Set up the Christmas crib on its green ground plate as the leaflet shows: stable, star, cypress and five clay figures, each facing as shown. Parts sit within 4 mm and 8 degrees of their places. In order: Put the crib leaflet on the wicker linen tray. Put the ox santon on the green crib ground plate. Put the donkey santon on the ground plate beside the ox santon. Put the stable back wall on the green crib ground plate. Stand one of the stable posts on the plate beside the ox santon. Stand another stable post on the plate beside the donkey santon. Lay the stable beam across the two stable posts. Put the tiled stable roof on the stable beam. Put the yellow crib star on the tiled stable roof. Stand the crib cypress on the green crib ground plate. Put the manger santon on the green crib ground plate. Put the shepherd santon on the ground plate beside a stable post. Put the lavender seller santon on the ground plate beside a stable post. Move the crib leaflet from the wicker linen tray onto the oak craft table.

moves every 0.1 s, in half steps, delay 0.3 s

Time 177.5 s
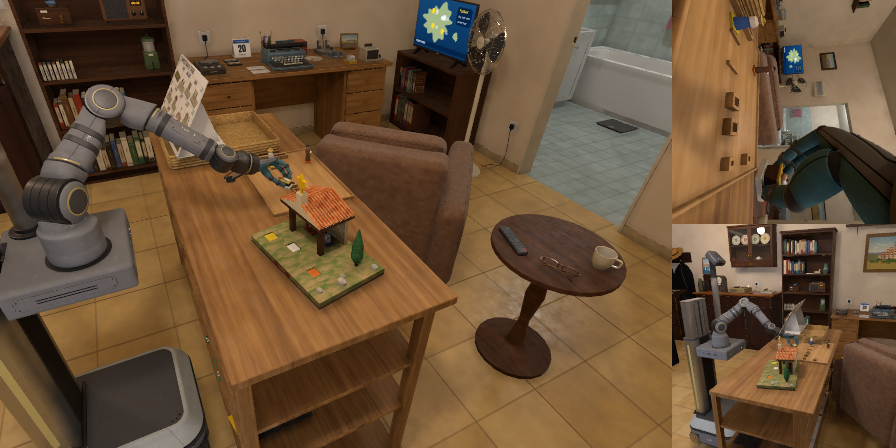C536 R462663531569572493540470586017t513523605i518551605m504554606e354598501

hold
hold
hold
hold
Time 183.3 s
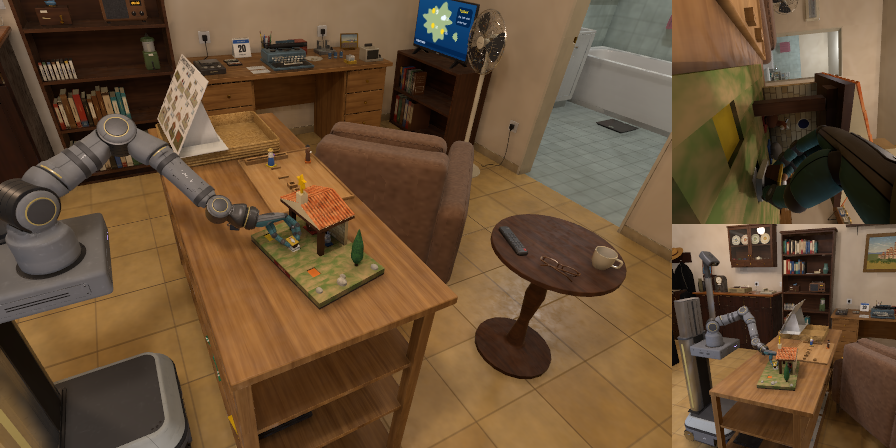C536 R471681475562571467573463558017t513523605i518551605m504554606e361614493

R500510508472500504500
R502506506
hold
hold
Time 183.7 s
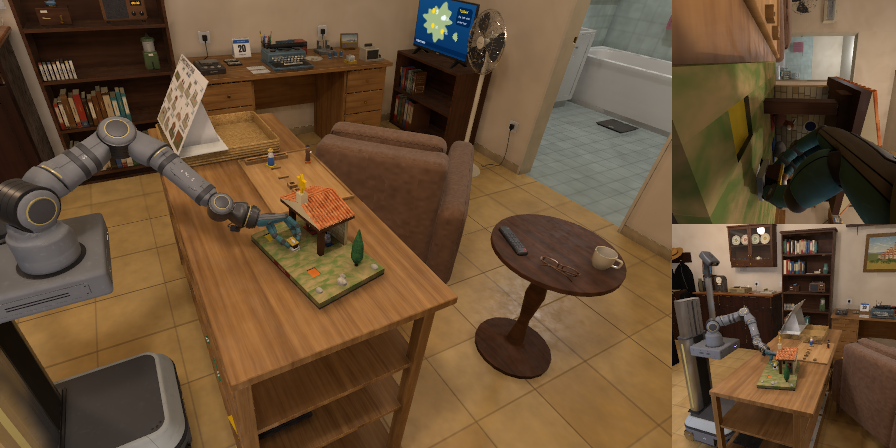C536 R471682475561566457573473563017t513523605i518551605m504554606e359617495

R500500500
hold
hold
R498498504490502499500
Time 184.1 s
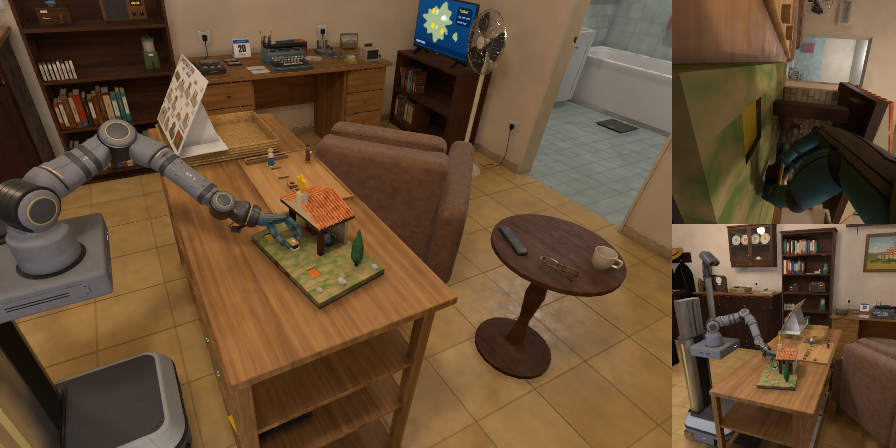C536 R471683476561564452573478564017t513523605i518551605m504554606e358619496

R497498508478504497500
R495496514468504494500
R495496516466504494500
R495496512474502496500
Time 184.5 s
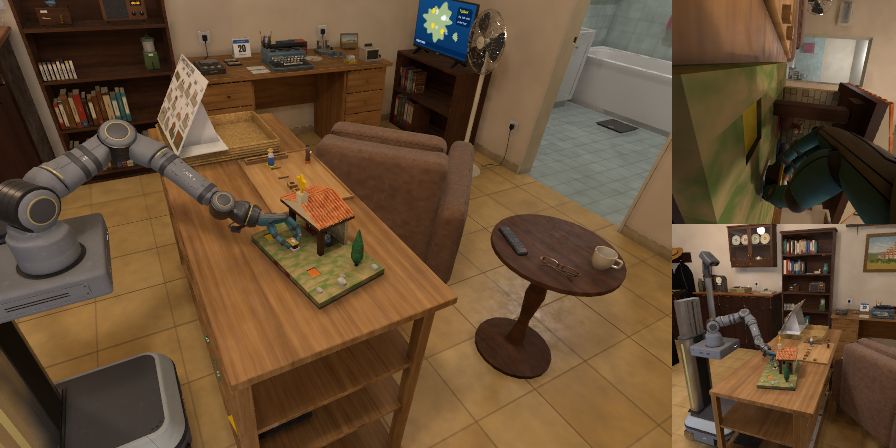C536 R471683476561563452573479564017t513523605i518551605m503554606e358620497

R498498508486502497500
R498498500506500498500
R500500496522500497500
R499502490534500496500
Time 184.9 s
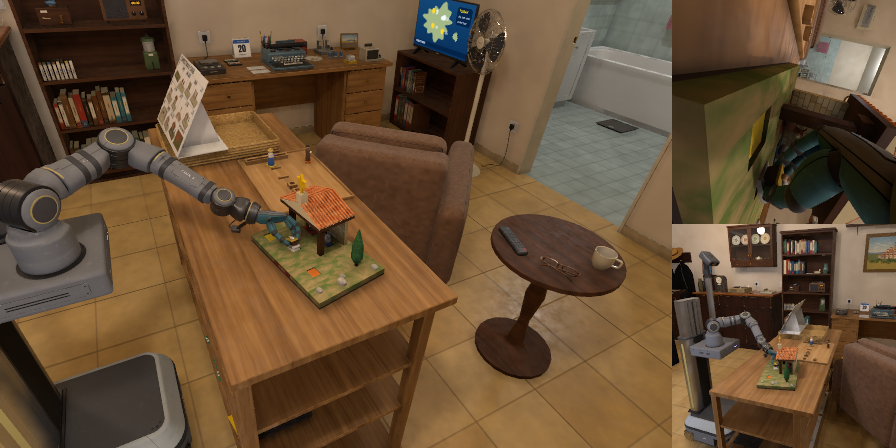C536 R471682477561553441574488566017t512523605i518551605m504554606e353627501

R499504490536500496500
R499504490528500496500
R500504492
Rm500496498
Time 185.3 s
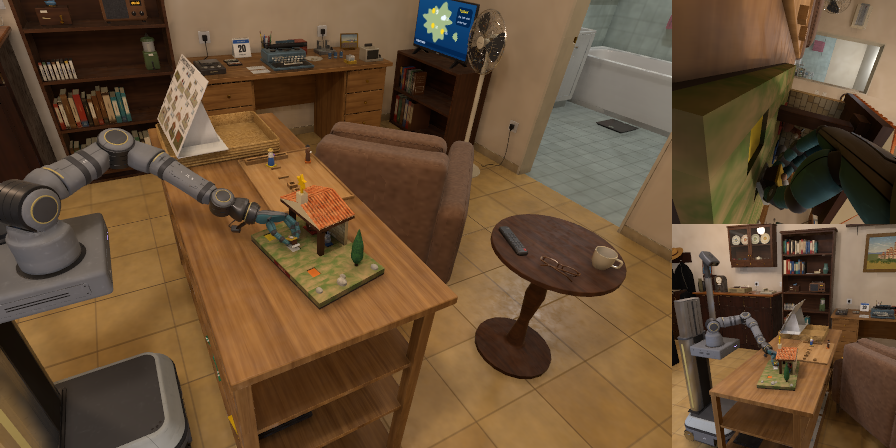C536 R470682477562556444574482564017t511523605i518551605m504554606e353627501

hold
hold
hold
R500494498t503505499
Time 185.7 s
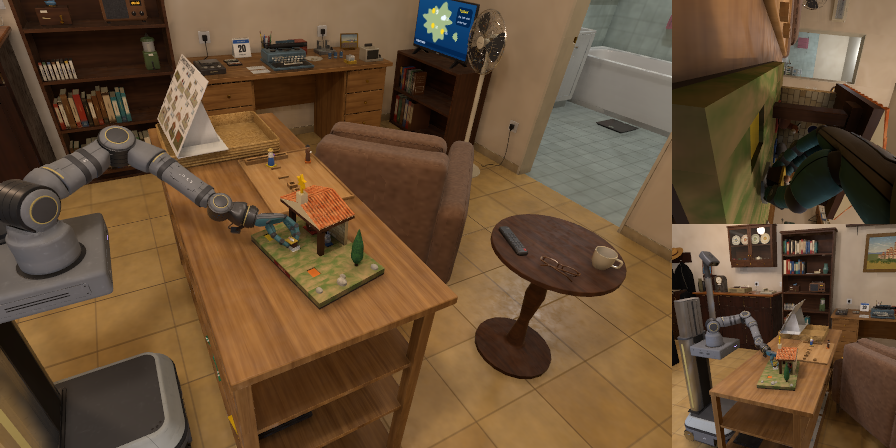C536 R470683476563561451574473562016t511524605i518551605m503554606e354625500

R500488498
R500484498
R500482500
R500486500
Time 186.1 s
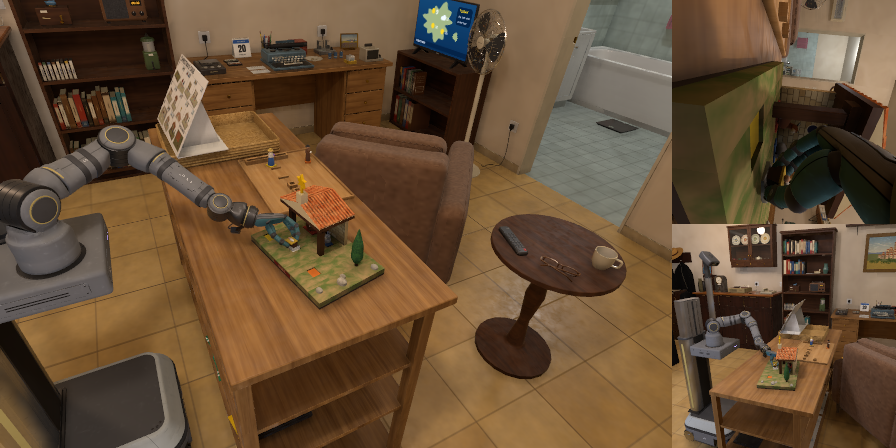C536 R470682476563561451574473562016t511524605i518551605m503554606e355625500

hold
hold
hold
Rt499505499
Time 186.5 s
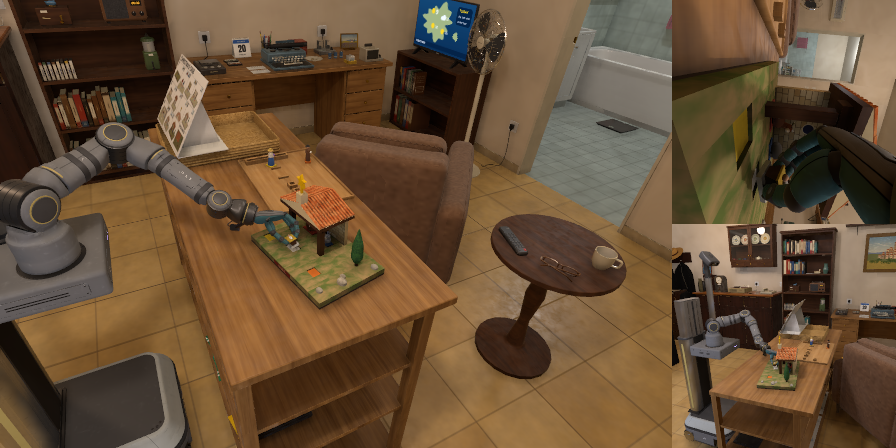C536 R470680476563561451574473562016t513523605i518551605m503553606e354623499

hold
R502498498
R506496496498492506500
R510492493499486510500
R510498493499486510500
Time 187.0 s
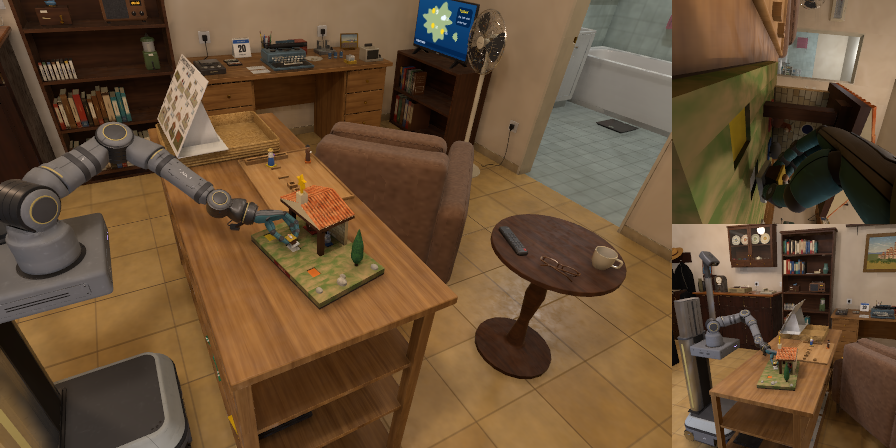C536 R470680476563561451574473562016t513523605i518551605m503553606e354622499

R506506496
R502512498
R502514500
hold
